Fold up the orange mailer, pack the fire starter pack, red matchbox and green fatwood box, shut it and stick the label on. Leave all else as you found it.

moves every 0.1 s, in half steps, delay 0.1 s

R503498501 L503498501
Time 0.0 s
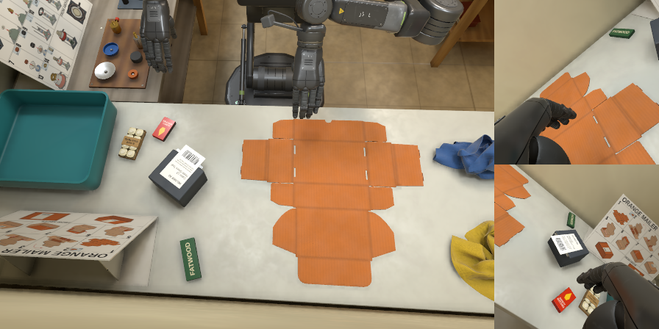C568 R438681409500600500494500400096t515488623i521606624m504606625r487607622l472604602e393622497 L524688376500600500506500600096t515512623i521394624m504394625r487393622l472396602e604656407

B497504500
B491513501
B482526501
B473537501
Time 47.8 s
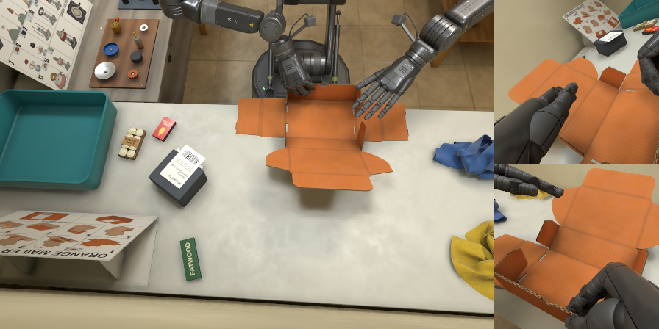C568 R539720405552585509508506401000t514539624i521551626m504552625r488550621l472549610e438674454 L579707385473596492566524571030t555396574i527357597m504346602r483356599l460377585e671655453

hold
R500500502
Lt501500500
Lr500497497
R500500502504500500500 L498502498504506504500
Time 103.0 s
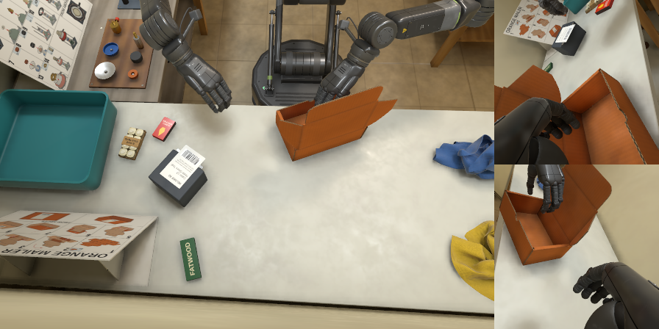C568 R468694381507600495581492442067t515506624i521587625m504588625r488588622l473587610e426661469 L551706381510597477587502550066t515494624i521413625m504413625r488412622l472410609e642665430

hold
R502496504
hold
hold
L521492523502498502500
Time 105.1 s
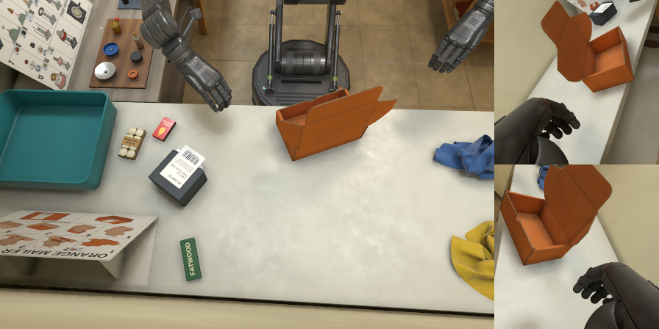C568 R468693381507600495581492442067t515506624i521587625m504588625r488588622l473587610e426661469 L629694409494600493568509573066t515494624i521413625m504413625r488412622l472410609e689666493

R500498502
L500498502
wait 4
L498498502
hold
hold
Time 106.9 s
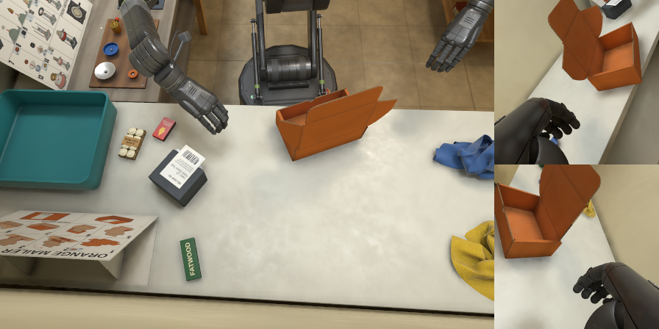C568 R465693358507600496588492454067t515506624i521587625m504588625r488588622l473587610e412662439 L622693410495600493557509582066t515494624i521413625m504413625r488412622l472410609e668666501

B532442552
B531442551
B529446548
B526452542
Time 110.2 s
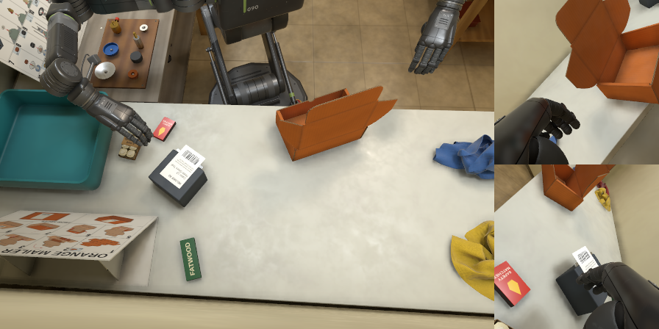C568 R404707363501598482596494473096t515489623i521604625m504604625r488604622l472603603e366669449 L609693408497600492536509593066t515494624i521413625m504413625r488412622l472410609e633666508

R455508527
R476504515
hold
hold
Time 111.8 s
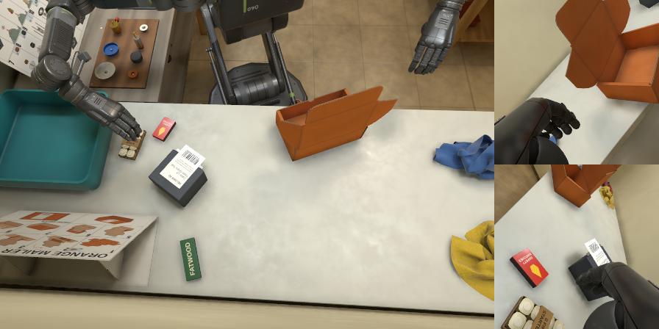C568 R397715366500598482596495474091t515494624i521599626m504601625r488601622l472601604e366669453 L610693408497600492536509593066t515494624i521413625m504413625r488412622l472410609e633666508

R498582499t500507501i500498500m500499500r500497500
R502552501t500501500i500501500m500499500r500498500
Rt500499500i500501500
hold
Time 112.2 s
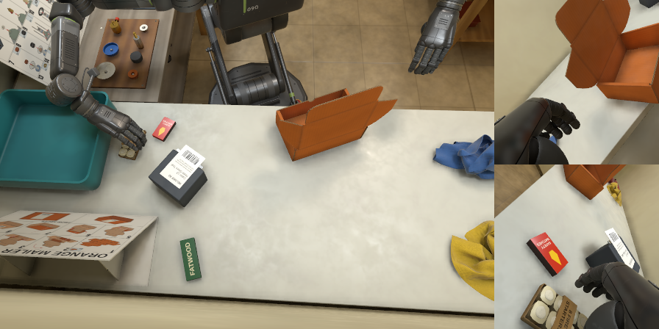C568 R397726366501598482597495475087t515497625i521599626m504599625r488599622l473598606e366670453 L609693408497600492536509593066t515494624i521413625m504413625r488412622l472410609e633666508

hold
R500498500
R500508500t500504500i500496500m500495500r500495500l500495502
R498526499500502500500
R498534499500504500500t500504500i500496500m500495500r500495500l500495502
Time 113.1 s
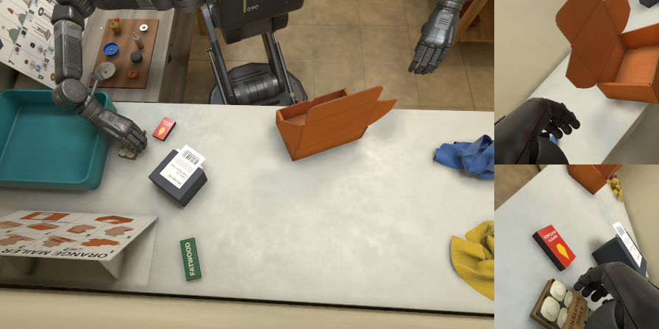C568 R397732366501598482596495473072t515503625i521591626m504589625r488589622l473583611e366670452 L609693408497600492536509593066t515494624i521413625m504413625r488412622l472410609e633666508

Rt500504500i500496500m500495500r500495500l499503498
Rt500504500i500496500m500495500r500495500l499503498
Rt500504500i500496500m500495500r500495500l499507498
Rt500504500i500496500m500495500r500495500l499508498
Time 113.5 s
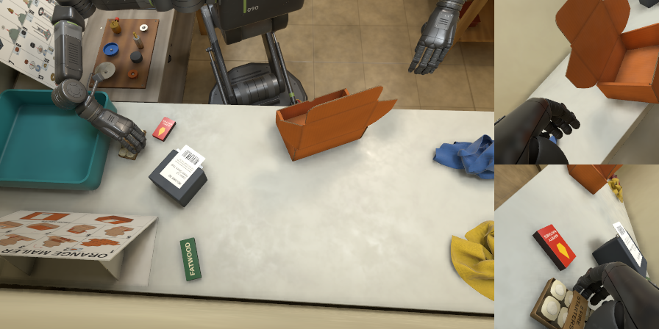C568 R397732366500598482596495474062t515507625i521586626m504583625r488583622l473583611e366671452 L609693408497600492536509593066t515494624i521413625m504413625r488412622l472410609e633666507

Rt500504500i500496500m500495500r500495500
Rt500504500i500496500m500495500r500495500
Rt500504500i500495500m500495500r500495500
Rt500499500i500495500m500495500r500495500
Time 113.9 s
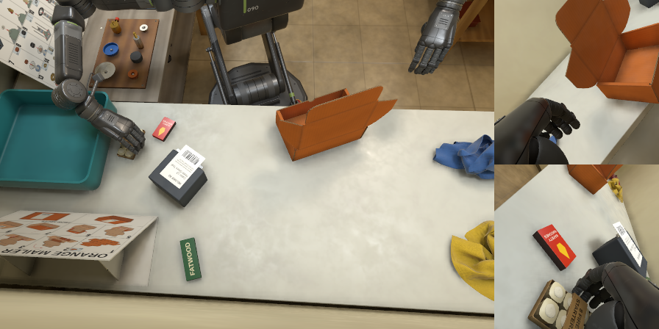C568 R397732366500598482596495474054t515511625i521581626m504578625r488578622l472590609e366671452 L609693408497600492536509593066t515494624i521413625m504413625r488412622l472410609e633666507

Ri500495500m499500500r499500500
Ri500495500m500501500r500501500
Ri500494500
Rt500501500i500499500m500499500r500499500
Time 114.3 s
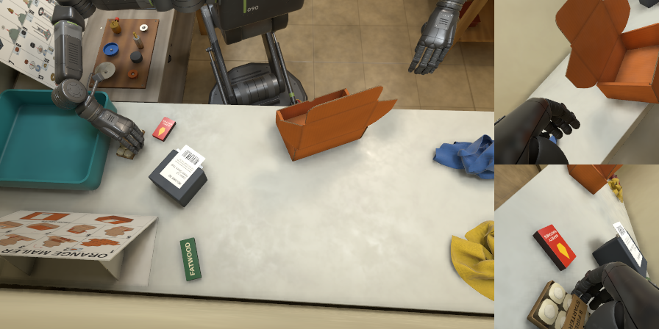C568 R397732366500598482596495474053t515509625i521576626m504578626r488578622l472590609e366671452 L609693408497600492536509593066t515494624i521413625m504413625r488412622l472410609e633666507

Rt500507499i500497499m500497499
Rt501514499i500495499m500496499
Rt501516499i500493499m500496499r500498499
Ri500492499
Rt500515498i500490498m500494499
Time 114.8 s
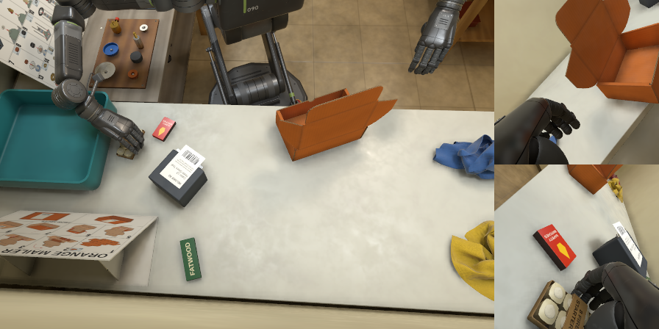C568 R397732366500598482596495474050t516511624i521576626m504576625r487576621l472590609e366671452 L609693408497600492536509593066t515494624i521413625m504413625r488412622l472410609e633666507

hold
R504494501
R515474507
R530450517500498500500
R563434532500492500500
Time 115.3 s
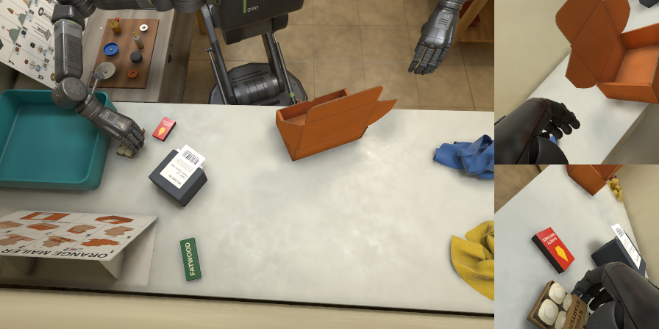C568 R399728367500598482596495474049t515511624i521575625m504575625r487576621l472590609e366670454 L609693408497600492536509593066t515494624i521413625m504413625r488412622l472410609e633666507

R593434544499484502500
R617438548499478502500
R628444545501474503500
R634448541502474501500e500500462
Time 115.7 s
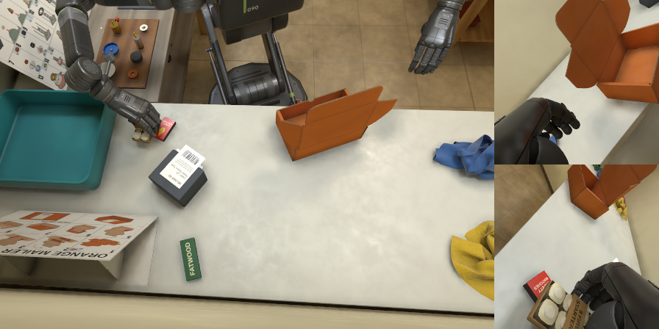C568 R419716376501598482599496486049t515511624i521575625m504575625r487576621l472590609e366668456 L609693408497600492536509593066t515494624i521413625m504413625r488412622l472410609e633666507

R636450535502476501500
R636448529500478500500
R636448523500480500500
R637448519500480500500
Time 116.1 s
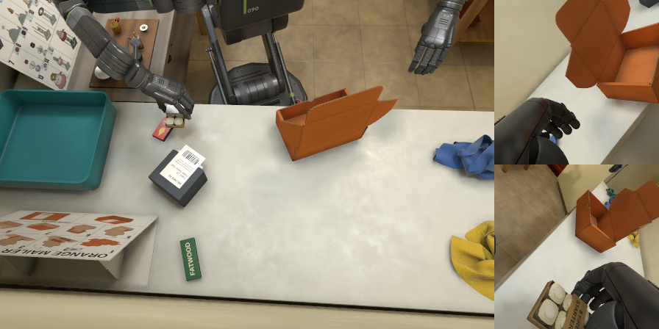C568 R444707382503598482600497501049t515511624i521575625m504575625r487576621l472590609e367668442 L609693408497600492536509593066t515494624i521413625m504413625r488412622l472410609e633667507

R635448514500482500500
R637448508500482500500e551484348
R638448504500482500500e569474344
R640450499500482500500e588468346
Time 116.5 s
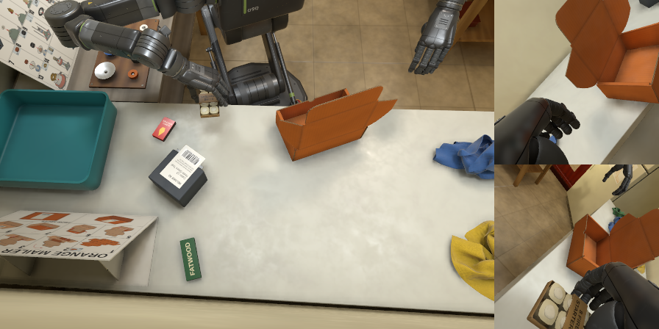C568 R470697383504598483599498513049t515511624i521575625m504575625r487576621l472590609e375665414 L610693408497600492536509593066t515494624i521413625m504413625r488412622l472410609e633666508

R641452495500484500500e606464354
R642458491500484500500e621462368
R642464487498484499500
R641478482498486499500
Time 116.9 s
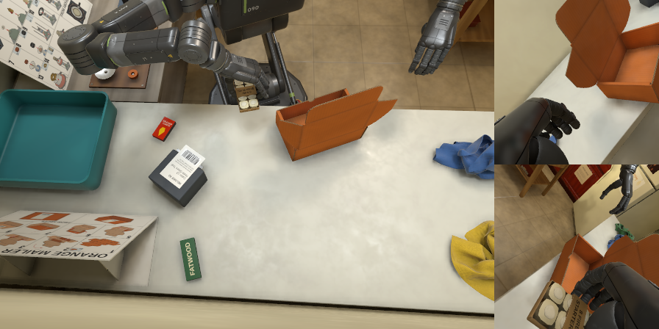C568 R497690382504599484597500524049t515511624i521575625m504575625r487576621l472590609e397658389 L610694408497600492536509593066t515494624i521413625m504413625r488412622l472410609e633666507

R641490476498486499500
R636518472500486500500e634496433
R625548468500488500500e622510450
R603584469e596530465
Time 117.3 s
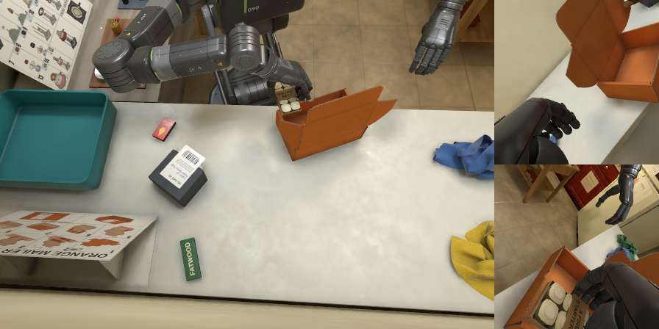C568 R524692377505599484595501532049t515511624i521575625m504575625r487576621l472590609e423656375 L610694408497600492536509593066t515494624i521413625m504413625r488412622l472410609e633666507

R579608474e572550476
R551626481e549564485
R532630486e530568491
R513616492e516560497
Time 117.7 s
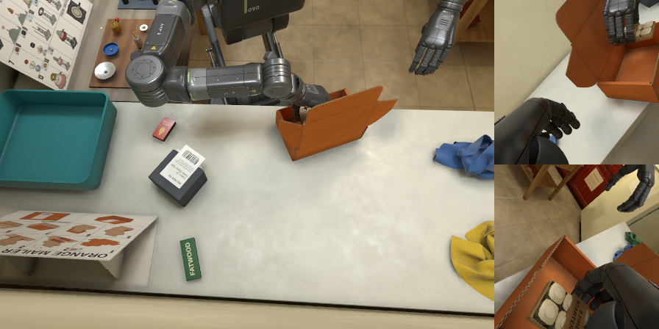C568 R536714373505599484594500533049t515511624i521575625m504575625r487576621l472590609e434666371 L610694408497600492536509593066t515494624i521413625m504413625r488412622l472410609e633666508

R504598495e508550501
R499570497
R498550499
R497528501
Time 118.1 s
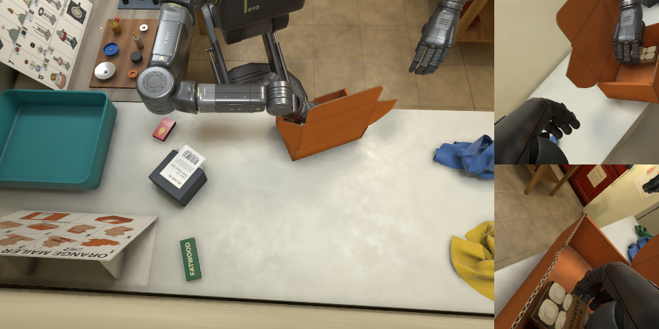C568 R537730372505599484594500533049t515511624i521575625m504575625r487576621l472590609e436674372 L610693408497600492536509593066t515494624i521413625m504413625r488412622l472410609e633666508

hold
hold
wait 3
R495498503
hold
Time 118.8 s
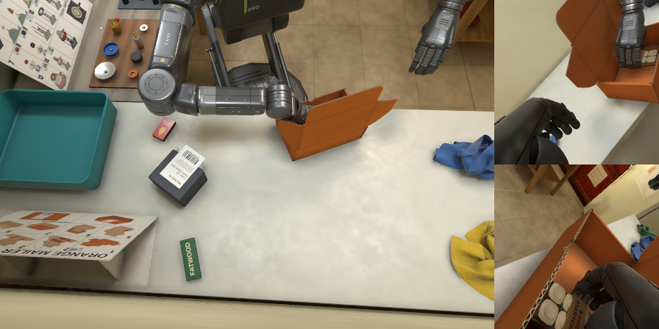C568 R537731372506599484594500533049t515511624i521575625m504575625r487576621l472590609e435675372 L610694408497600492536509593066t515494624i521413625m504413625r488412622l472410609e633666508

R495496503
hold
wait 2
R497498501t501508500i499496500m500498500r500499500
R496498501t500499500i500499500m500499500r500499500
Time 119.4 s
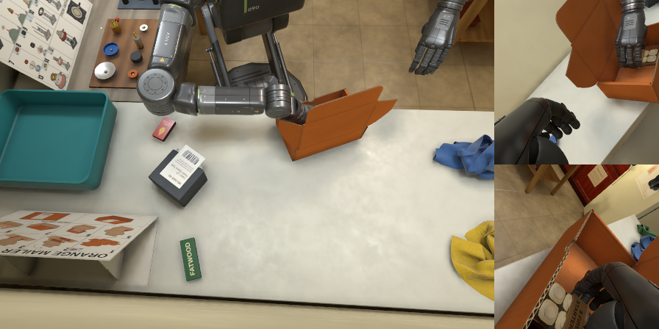C568 R537731372505599484594500533049t515511624i521575625m504575625r487576621l472590609e435675372 L610694408497600492536509593066t515494624i521413625m504413625r488412622l472410609e633666508

Ri500501500m500501500r500501500l500501500
Rt500499500i500502500m500502500r500502500l500502499
Rt500499500i500503500m500503500r500504500l500503499
Rt500498500i500503500m500503500r500504500l500504499
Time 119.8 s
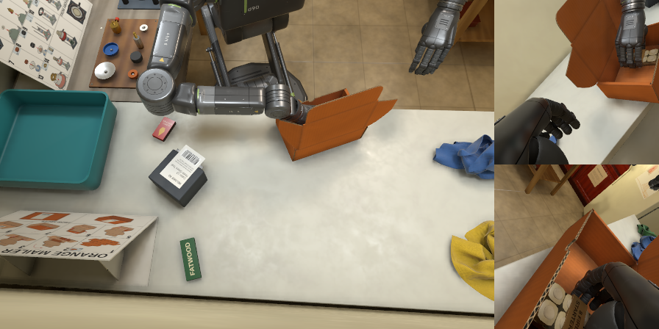C568 R537731372506599484594500533054t516508624i521577625m504577625r487577621l473590609e435675372 L610694408497600492536509593066t515494624i521413625m504413625r488412622l472410609e633666508

Rt500494500i500510500m500510500r500510500l499507497
Rt500496500l500505498
Rt500499500l500503499
Rt500502500l500501500
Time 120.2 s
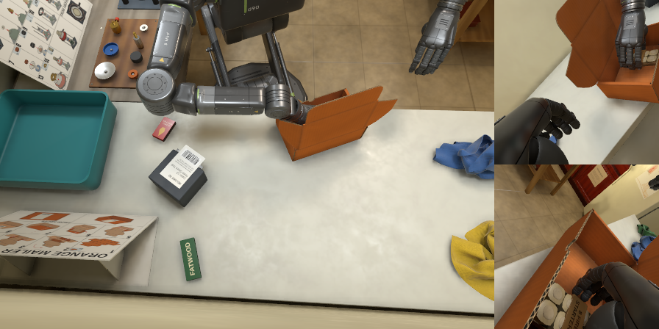C568 R537731372506599484594500533067t516504624i521586625m504586625r487587621l473595607e435675372 L610694408497600492536509593066t515494624i521413625m504413625r488412622l472410609e633666508

Rl500498501
R496498501l500497501
Rl500497501
R494498500l500496501
R494498500
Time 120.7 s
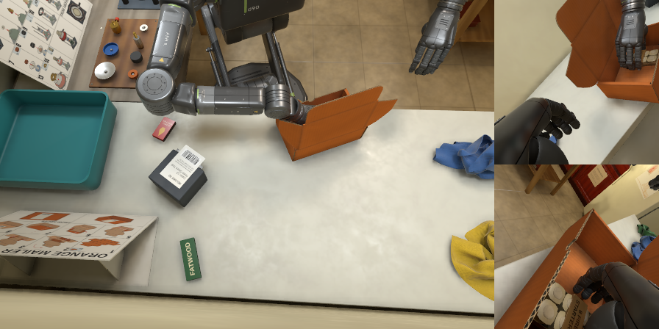C568 R536731372506599484594500533066t516506624i521587625m504587625r487588621l473592608e434675372 L610694408497600492536509593066t515494624i521413625m504413625r488412622l472410609e633666508

hold
hold
hold
R497466501t499498500i500503500m500503500r500503500
R497430501t499492500i500509500m500508500r500508500l500505499
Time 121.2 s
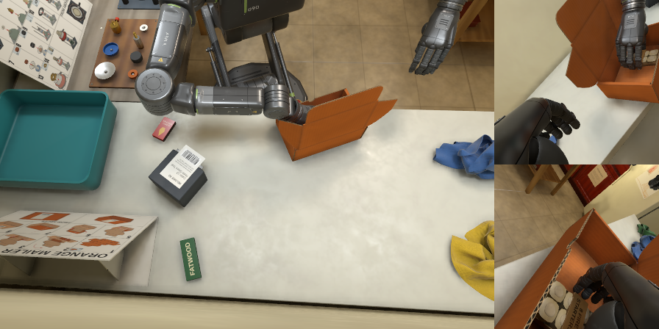C568 R536731372505599484594500533066t516506624i521587625m504587625r487588621l473589609e434675372 L610694408497600492536509593066t515494624i521413625m504413625r488412622l472410609e633666508

R494390500t500490500i500511500m500511500r500510500l500507498e494444498
R484374503t500492500m500508500r500508500l500506498e489434501
R466364506498502499500l500505498e470430507
R442374510500506500500e451440515
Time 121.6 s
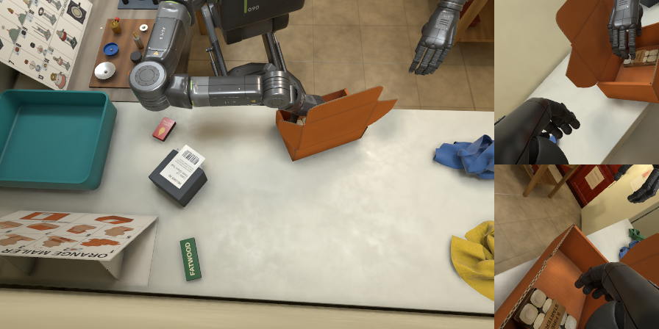C568 R534711372506598484594500533087t515496624i521598625m504598625r487598621l473596606e431663372 L610694408497600492536509593066t515494624i521413625m504413625r488412622l472410609e633666508

R408418511500512500500e413464528
R378464512501520498500e384488543
R361510512501524498500e366514558
R360532510503526499500e364524572
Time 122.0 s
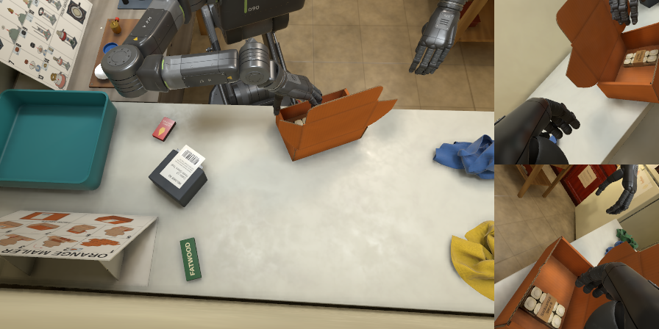C568 R516698374505598483597499524088t515495624i521599625m504598625r487599621l472599605e411660380 L610694408496600492536509593066t515494624i521413625m504413625r488412622l472410609e633666508

R360546508502526501500e368528586
R363546507502526501500
R361542506500526500500
R359538505501528498500
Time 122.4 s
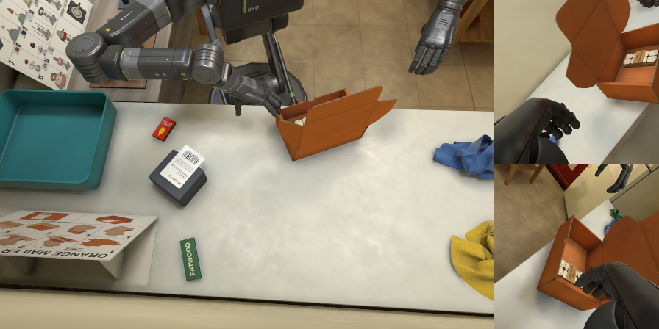C568 R490706375503598483600498507088t515495624i521599625m504598625r487599621l472599605e386665398 L610693408497600492536509593066t515494624i521413625m504413625r488412622l472410609e633666508

R358530503501530498500
R358522503501530498500
R355512500500530500500
R356504500500530500500e453508651
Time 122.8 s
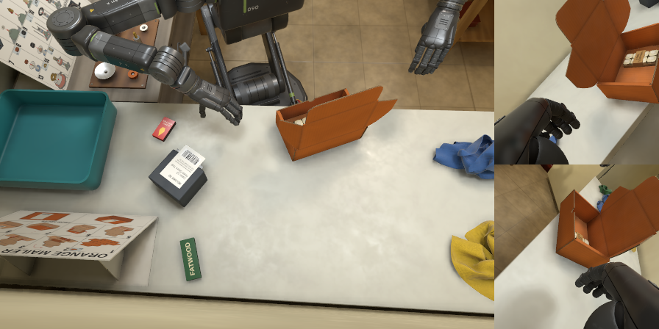C568 R463711376501598482599496488088t515495624i521599625m504598625r487599621l472599605e370667427 L610693408497600492536509593066t515494624i521413625m504413625r488412622l472410609e633666508

R356494502500532500500e472508645
R361486504501532498500e484512636
R373482506500530500500e495506614
R398482508500526500500e502508589
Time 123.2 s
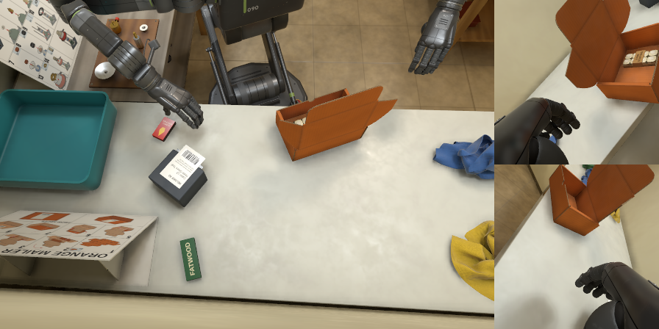C568 R436710376499598482594495467088t515495624i521599625m504598625r487599621l472599605e366669453 L609693408497600492536509593066t515494624i521413625m504413625r488412622l472410609e633666507

R425490511500522500500
R447496512500518500500
R472500509500512500500
R488500504
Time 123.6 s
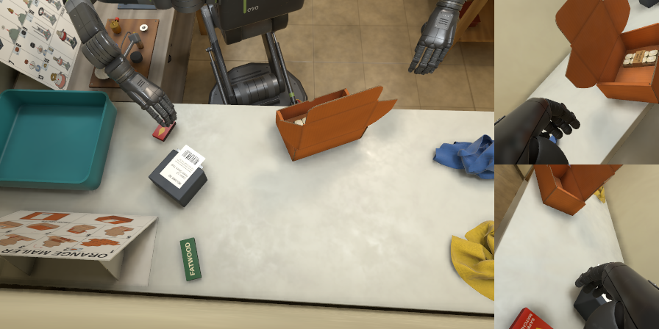C568 R422709378497598482589494455088t515495624i521599625m504598625r487599621l472599605e367669464 L609693408497600492536509593066t515494624i521413625m504413625r488412622l472410609e633666507

hold
hold
hold
hold
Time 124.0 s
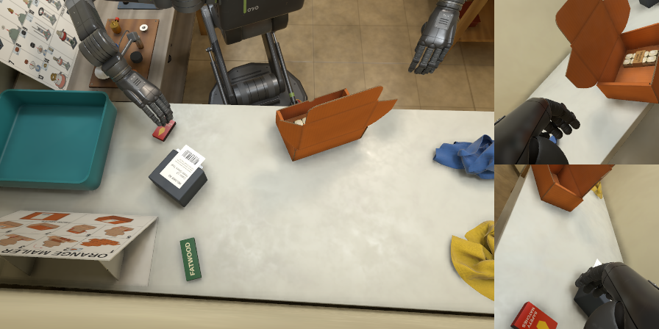C568 R421709379497598482588495454088t515495624i521599625m504598625r487599621l472599605e367669465 L610693408497600492536509593066t515494624i521413625m504413625r488412622l472410609e633666507

hold
R503500497
hold
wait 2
R502538501t500503500i500497500m500497500r500496500l500498501
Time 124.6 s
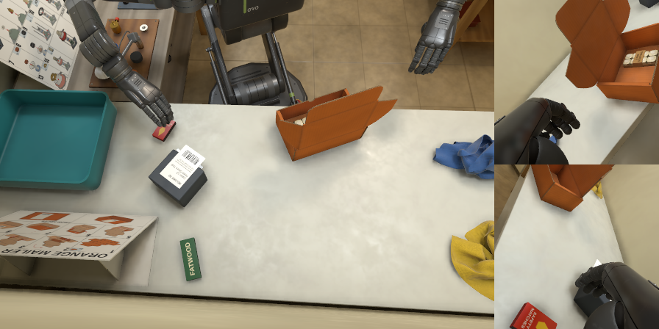C568 R422709378497598482588495454088t515495624i521599625m504598625r487599621l472599605e367669464 L610693408497600492536509593066t515494624i521413625m504413625r488412622l472410609e633666507

R500576500t500505500i500495500m500495500r500494500l500496502
R499594502t500505500i500495500
R500582500t500504500i500498500m500499500l500497501e499504496
R500552500t500514501i500493501m500496500
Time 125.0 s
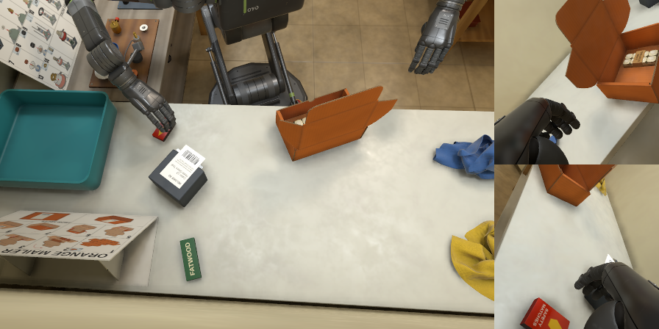C568 R422722378497598482588495454078t515500624i521593625m504594625r487593621l473595607e367669464 L610693408497600492536509593066t515494624i521413625m504413625r488412622l472410609e633666507

Rt500504500i500498500m500499500
R500502500t500498500i500500499
Ri500503499
Ri500502500
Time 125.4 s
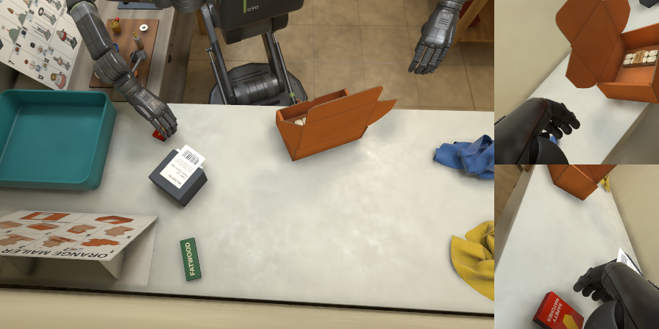C568 R422727378497598482588495454072t515505625i521591625m504592625r487593621l473594607e367669464 L610693408497600492536509593066t515494624i521413625m504413625r488412622l472410609e633666507

R500508500t500503500i500494501m500495500r500494500l500489502
R500526500t500503500i500494500
R500534500i500496500m500495500r500494500l500491501
R501528498t500503500i500496500m500495500r500494500l500494500
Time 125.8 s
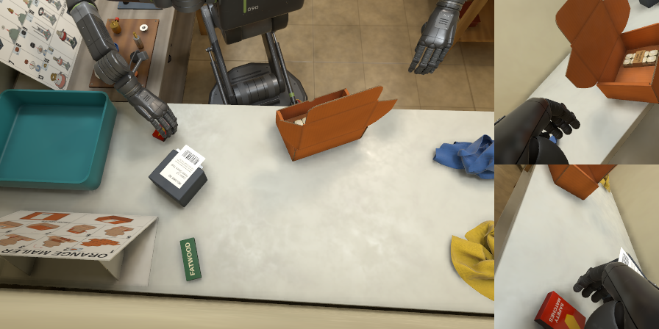C568 R422730379497598482588495454068t515505625i521587626m504588625r487588621l473584609e367669463 L610693408497600492536509593066t515494624i521413625m504413625r488412622l472410609e633666507

R501516498i500495500m500495500r500495500l500495500
R500506500t500503500m500495500r500495500l500494500
Rt500503500i500496500m500495500r500495500l500494500
Rt500504500i500495500m500495500r500495500l500494500
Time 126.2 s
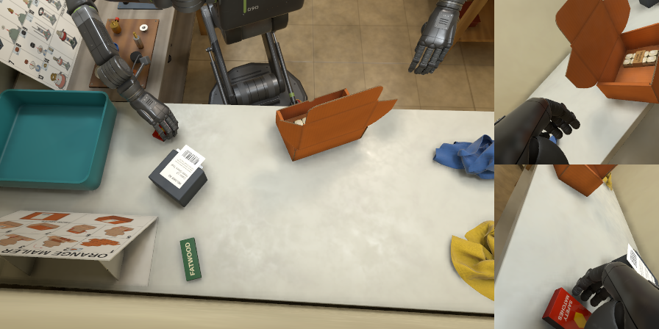C568 R422733379496598482588495454060t515507625i521582625m504582625r487582621l473577609e367669463 L610693408497600492536509593066t515494624i521413625m504413625r488412622l472410609e633666507

Ri500495500m500495500r500495500l500495500
Rt500504500i500495500m500495500r500495500l500495500
Rt500504500i500495500m500495500r500495500l500495500
Rt501505500i500495500m500495500r500495500l500495500
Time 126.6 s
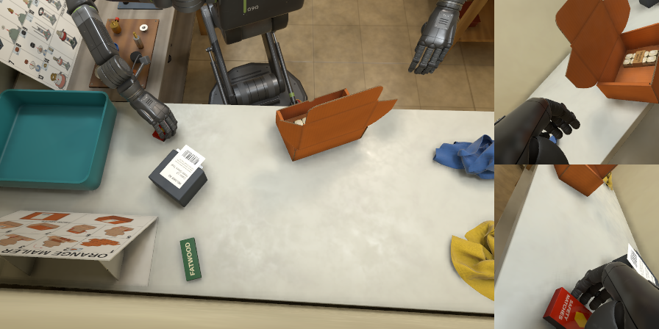C568 R422733379496598482588495454051t514510625i521576626m504576625r487575621l473571609e367669463 L609693408497600492536509593066t515494624i521413625m504413625r488412622l472410609e633666507

Rt501505500i500495500m500495500r500495500l500495500
Rt501506500i500495500m500495500r500496500l500495500
Rt500506500i500494500m500495500r500496500l500495500
Rt500506500i500494500m500495500r500496500l500495500
